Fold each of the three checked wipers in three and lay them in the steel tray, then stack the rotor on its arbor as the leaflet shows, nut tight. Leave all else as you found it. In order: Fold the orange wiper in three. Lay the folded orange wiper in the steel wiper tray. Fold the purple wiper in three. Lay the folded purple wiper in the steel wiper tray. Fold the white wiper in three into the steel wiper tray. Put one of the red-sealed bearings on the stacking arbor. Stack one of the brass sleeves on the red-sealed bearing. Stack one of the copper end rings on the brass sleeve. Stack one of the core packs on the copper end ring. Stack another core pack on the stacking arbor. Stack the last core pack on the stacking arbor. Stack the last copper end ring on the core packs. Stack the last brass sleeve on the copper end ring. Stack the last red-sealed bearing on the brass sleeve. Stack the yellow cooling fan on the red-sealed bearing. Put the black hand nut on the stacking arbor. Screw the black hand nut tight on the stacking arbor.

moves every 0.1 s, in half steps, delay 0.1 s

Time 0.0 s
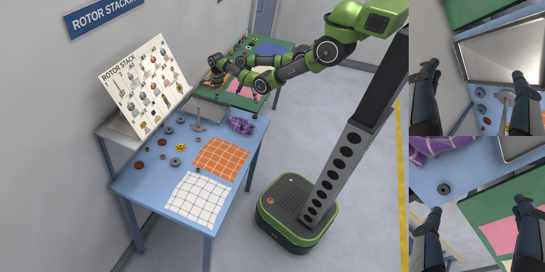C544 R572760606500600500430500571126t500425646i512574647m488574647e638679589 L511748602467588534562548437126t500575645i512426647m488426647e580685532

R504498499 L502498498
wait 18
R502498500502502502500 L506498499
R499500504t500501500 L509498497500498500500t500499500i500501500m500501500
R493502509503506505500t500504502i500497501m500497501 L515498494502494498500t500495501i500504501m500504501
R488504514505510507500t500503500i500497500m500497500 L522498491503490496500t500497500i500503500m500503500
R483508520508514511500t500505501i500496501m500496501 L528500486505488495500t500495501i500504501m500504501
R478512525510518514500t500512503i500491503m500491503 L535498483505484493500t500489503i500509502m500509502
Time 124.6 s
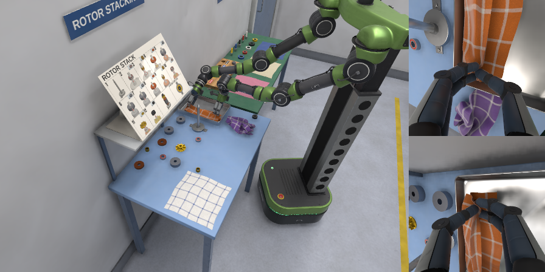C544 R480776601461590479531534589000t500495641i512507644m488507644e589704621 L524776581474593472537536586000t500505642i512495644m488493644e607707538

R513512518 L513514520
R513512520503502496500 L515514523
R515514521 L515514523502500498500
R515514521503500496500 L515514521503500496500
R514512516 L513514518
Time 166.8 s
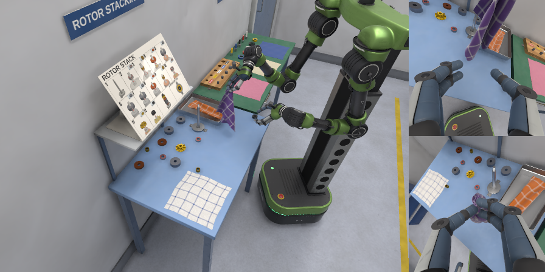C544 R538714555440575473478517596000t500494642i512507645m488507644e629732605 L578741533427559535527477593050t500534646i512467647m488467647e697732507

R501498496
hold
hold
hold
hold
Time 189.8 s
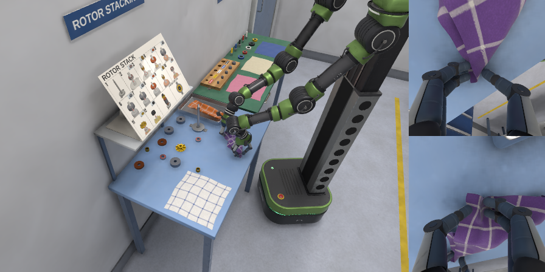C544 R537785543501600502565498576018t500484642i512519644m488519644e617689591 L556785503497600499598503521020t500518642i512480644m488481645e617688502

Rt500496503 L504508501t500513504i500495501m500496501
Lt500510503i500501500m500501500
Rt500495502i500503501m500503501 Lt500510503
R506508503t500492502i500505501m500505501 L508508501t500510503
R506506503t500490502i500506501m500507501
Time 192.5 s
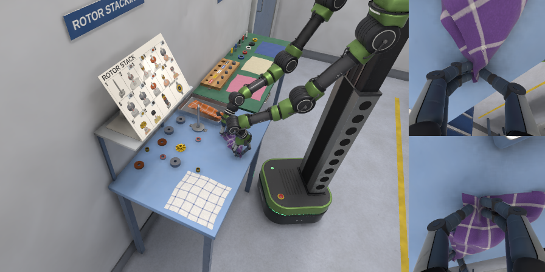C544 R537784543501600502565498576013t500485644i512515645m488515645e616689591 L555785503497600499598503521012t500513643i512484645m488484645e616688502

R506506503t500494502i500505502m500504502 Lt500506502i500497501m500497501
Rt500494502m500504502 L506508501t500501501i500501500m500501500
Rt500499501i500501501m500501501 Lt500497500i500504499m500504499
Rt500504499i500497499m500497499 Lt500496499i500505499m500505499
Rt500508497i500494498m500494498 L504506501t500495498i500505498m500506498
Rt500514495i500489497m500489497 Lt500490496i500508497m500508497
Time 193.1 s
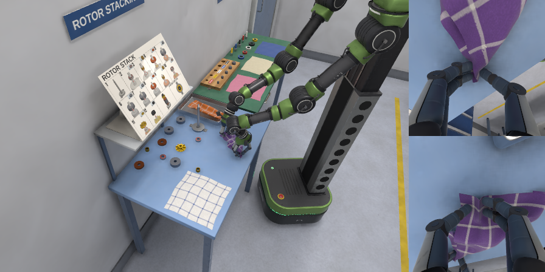C544 R537784543501600502565498576016t500483644i512516646m488516646e616689591 L556785503497600499598503521009t500513643i512486645m488486645e616688502

Rt500516494i500488496m500488496 Lt500490496i500509497m500508497
Rt500516492i500487495m500487495 L504504501t500488495i500510497m500510497
Rt500511495i500491497m500490497 Lt500491497
R506504503t500506498i500494499m500493499 L506504501t500493497i500507498m500507498
Rt500504500i500497500m500496500 L506506501t500494498i500506498m500506498
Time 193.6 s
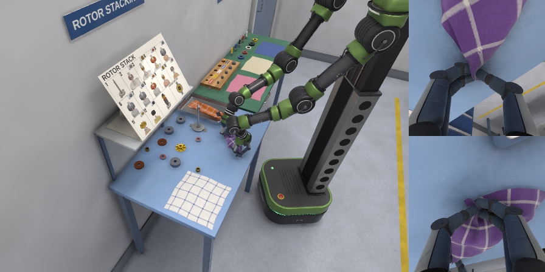C544 R537785543501600502565497576000t500494641i512507643m488508643e616689591 L555785503497600499598503521000t500506641i512491644m488492644e616688502

R504506503t500502500i500498500m500498500 Lt500496499i500505499m500504499
Rt500500501i500500501m500499501 Lt500498500i500503500m500503500
Rt500499501i500501501m500500501 Lt500499500i500502500m500501500
Lt500498500i500503500m500503500
Lt500495499i500505499m500505499
Rt500501500i500499500m500499500 Lt500492497i500507498m500507498
Rt500506498i500495499m500495499 Lt500487493i500512495m500511495
R504506503t500511495i500491497m500490497 Lt500485492i500514494m500513494
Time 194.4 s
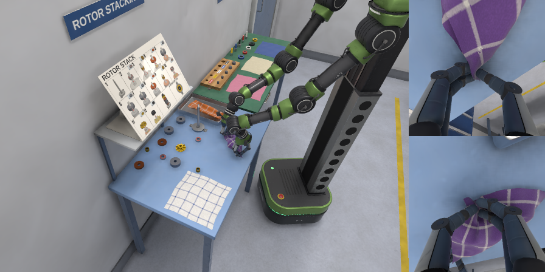C544 R537785543501600502565498576000t500494642i512507644m488507645e616689591 L555785503496600499598504521000t500506642i512491644m488493644e616688502

Rt500517491i500486494m500486494 L506506501t500484491i500515494m500514494
Rt500518490i500486493m500485493 Lt500484491m500514494
Ri500486493m500485493 L506506501
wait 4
Li500516493
hold
Lt500483491
hold
hold
R506502503 L506504501
R506500503 L506500501500498500500
R506492503498500500500 L506492501502498502500
R506482503 L506484503501496506500m500514493
R505472505498502502500 L508472503500496510500
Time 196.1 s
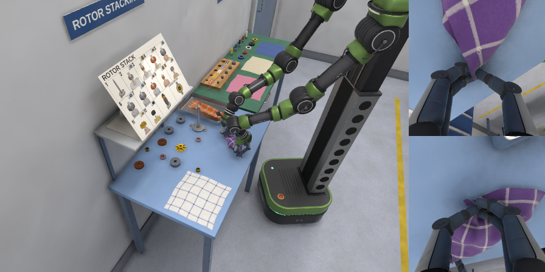C544 R537785543501600502565498576000t500494642i512506644m488506644e617689591 L555785503496600499597504522000t500505641i512491645m488494644e618689502

R505462507497502504500 L509464506500494512500
R507458509497500504500 L509458507502492514500
R508456511501498506500 L510456512501488516500
R506454513503498507500 L514454516503486521500
R505454517503498507500 L517454521503484523500
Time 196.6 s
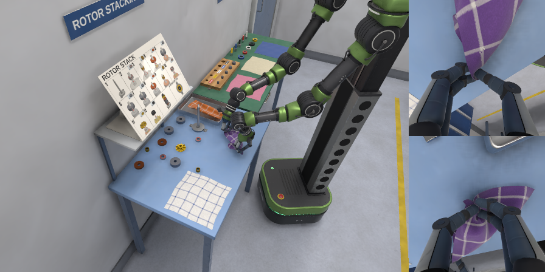C544 R538778545499600501565500576000t500495642i512506644m488506644e623693595 L556778504488599499596512527000t500504641i512491645m488495644e629695502

R505454521503498507500 L523454524502484525500
R506454523503498509500 L524454526502482525500
R508456526505496509500 L528454529502482525500
R506456525505496509500 L527454533504482523500
R506456525505498509500 L527456533507482519500
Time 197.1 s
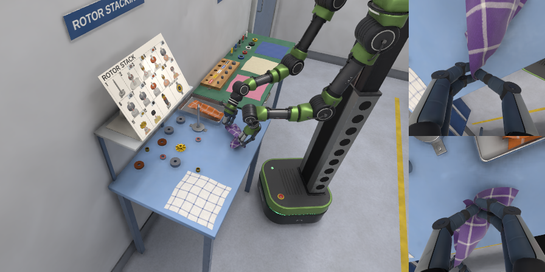C544 R539769549494600503564502577000t500495642i512506644m488506644e630697598 L560769509472596498589527538000t500504641i512491645m488495644e646701503

R506456525503498509500 L527456533510482514500
R506456525503500509500i500486493 L527456535515480508500
R506456525500500510500 L529456537517480505500
R506456527500500510500 L530456541520478501500
R506456527500500510500 L532456543520478499500
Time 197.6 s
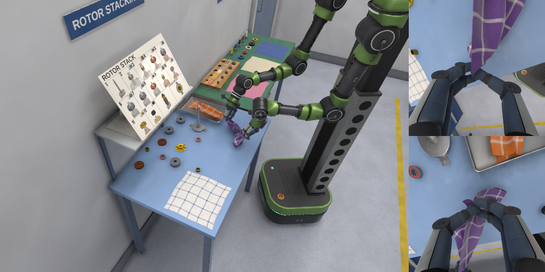C544 R540760553488599504562504578000t500495642i512506644m488506644e635699602 L564760516463593501580531551000t500504641i512491645m488495643e657702504

R508456528500500510500 L531456545520478499500
R506456527500500510500 L533456546520478499500
R508458530500500510500 L533456548520478501500
R508456530500500510500 L535458548522478501500
R509458530500500510500 L533458550522478501500
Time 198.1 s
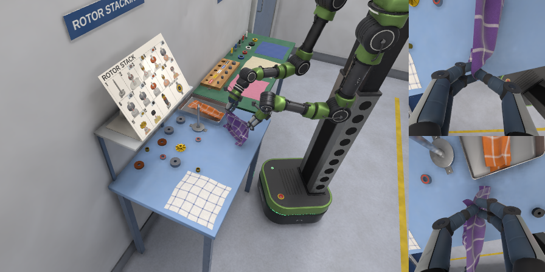C544 R540751559481598504562509578000t500495642i512506644m488506644e641701605 L570751525463592507571523567000t500504641i512491645m488495643e665703504

R508458528500500510500 L535458548522480499500
R510458528503498509500 L533458550520480499500
R510458528503496507500 L531458549516482499500
R512458528506492503500 L531458549514484498500
R511460530508488501500 L531458549512486498500
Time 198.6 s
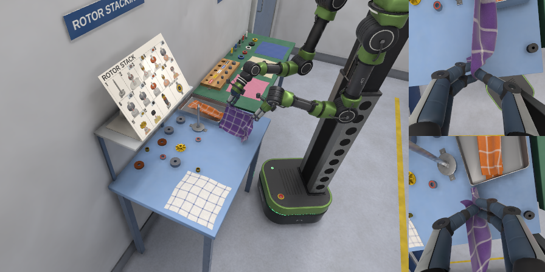C544 R542743564474597505560512579000t500495642i512506644m488506644e646702608 L577743535461591514560513579000t500504641i512491645m488496643e673703503

R511458530508486499500 L531458549510488500500
R511458530509486497500 L530458551508488499500i500517492
R513458530509486497500 L530460551509488497500
R513458530509488497500 L530460551509488497500
R514460528509488497500 L529460549509488497500
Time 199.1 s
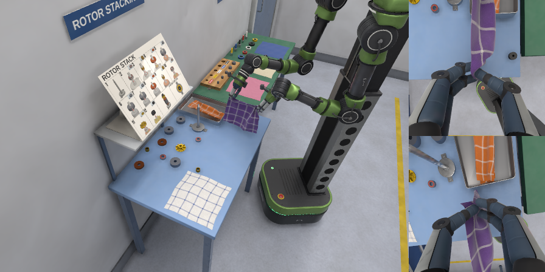C544 R544734571474596507553508584000t500495642i512506644m488506644e647702609 L582735545461590517552507585000t500504641i512491645m488496643e677702501

R514464528509488497500 L527464547509490497500m500512494
R512468526509490497500 L524468540508490499500
R511472522507490497500 L523472536506492499500
R509478518505492497500 L518478529506494499500
R508482515504494499500 L514482525504494499500
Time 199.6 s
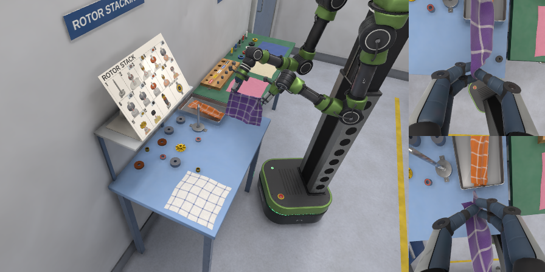C544 R546728576475596511546502589000t500495642i512506644m488506644e646702610 L587728554461590518546502589000t500504641i512491645m488496643e678702499

R506486511 L511486518504496499500
R505490507502498498500 L508490511
hold
hold
hold
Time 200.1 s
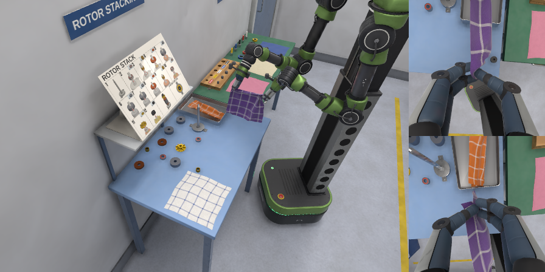C544 R547725578476596512544500590000t500495642i512506644m488506644e646702610 L589725558461590519544499590000t500504641i512491645m488496643e678702499

hold
hold
hold
hold
hold
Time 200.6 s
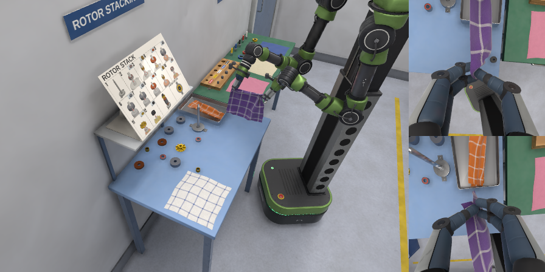C544 R547725578476596512544500590000t500495642i512506644m488506644e646702610 L589725558461590520544499590000t500504641i512491645m488496643e678702499

hold
hold
hold
hold
hold
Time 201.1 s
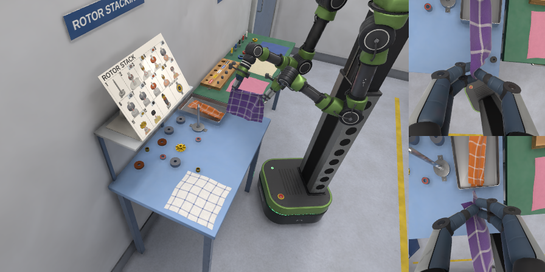C544 R547725578476596512544500590000t500495642i512506644m488506644e646702610 L589725558461590520544499590000t500504641i512491645m488496643e678702499

hold
hold
hold
hold
hold
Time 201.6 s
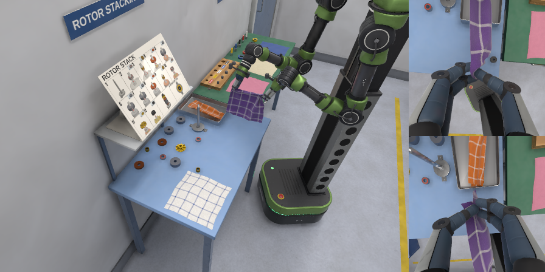C544 R547725578476596512544500590000t500495642i512506644m488506644e646702610 L589725558461590520544499590000t500504641i512491645m488496643e678702499

R502498500 L502498500
Re498506500 Le498506502
R502496500e496512499 Le496514501
Re492520499 L502498500e491522503
Re488526496 Le489530504
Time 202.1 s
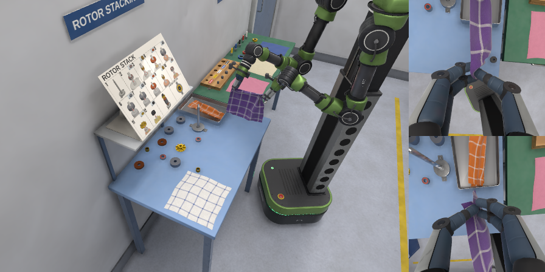C544 R547725578476596512544500590000t500495642i512506644m488506644e645702610 L589725558461590520544499590000t500504641i512491645m488496643e678703499

Re486532496 Le487538506
Re483538495 L502498500e483544507
Re479542495 Le478550509
Re477546494 Le476554510
Re475548494 Le472556512
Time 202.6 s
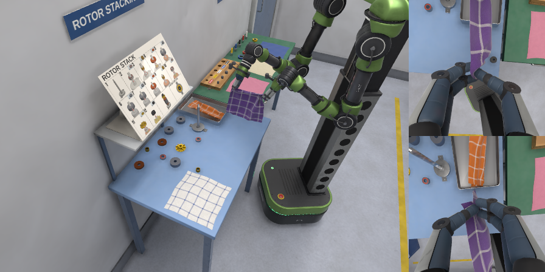C544 R547725578476596512544500590000t500495642i512506644m488506644e643709609 L589725558461590520544499590000t500504641i512491645m488496643e675710500

Re473548492 Le470556513
Re471548491 Le468556513
Re469546491 Le467556515
Re469546491 Le465556515
Re467546491 Le463554516
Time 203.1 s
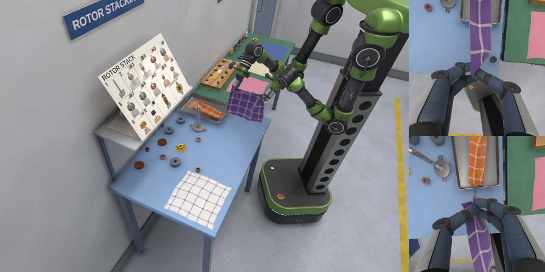C544 R547725578476596512544500590000t500495642i512506644m488506644e637718607 L589725558461590520544499590000t500504641i512491645m488496643e670721502

Re467544491 Le461554516
Re465544490 Le459552518
R502500500e469538491 Le463548516
Re473532492 L502500500e467540515
Re479526495 Le474532512
